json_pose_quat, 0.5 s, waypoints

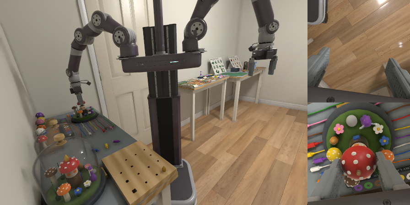R -61 -626 910, 0 1 -100, 79 62 0, 56. L 66 546 1058, 0 0 -100, 0 100 0, 94. Base. Camera 879 25 1199, -94 -10 -32, -8 99 -8
{"right": {"position": [-0.061, -0.626, 0.910], "rotation": [0.003, -0.438, -0.899, -0.003], "gripper": 0.056}, "left": {"position": [0.066, 0.546, 1.058], "rotation": [0.000, 0.000, 1.000, 0.000], "gripper": 0.094}, "base": [0.000, 0.000, 0.000]}

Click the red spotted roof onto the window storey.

{"right": {"position": [-0.060, -0.624, 0.897], "gripper": 0.047}}
